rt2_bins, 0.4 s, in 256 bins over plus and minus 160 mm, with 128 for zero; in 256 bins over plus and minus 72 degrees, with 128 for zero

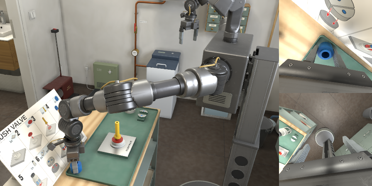R 314 -310 382, 0 0 -100, -48 -88 0, 110. L 538 558 28, 0 0 -100, 56 -83 0, 48. Camera -42 1214 838, 35 -81 -47, -91 -41 2

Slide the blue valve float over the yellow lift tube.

0 128 128 128 128 128 128 0 128 127 134 128 128 128 174
